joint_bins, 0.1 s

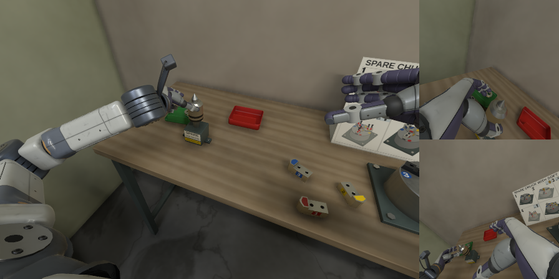R joints 75 42 -33 141 -118 85 -58, 421 -43 1183, 21 88 -42, 97 -22 1, 96, tips 15 -12 123, 21 106 124, 4 106 125, -13 107 122, -28 104 102. L joints 42 66 -32 132 26 -85 130, 563 313 1008, 72 -36 -59, -44 -90 0, 75, tips 15 -2 125, 24 -92 126, 6 -91 125, -10 -40 66, -21 -39 60. Torso joints 601. Camera 126 35 1319, 67 31 -68, 42 -91 0

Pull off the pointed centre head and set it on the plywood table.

128 128 128 128 128 128 128 255 128 128 128 128 128 128 128 128 128 128 128 128 128 128 128 127 125 126 125 124 129 128 176 128 140 127 129 123 127 128 125 128 128 127 130 128 128 128 128
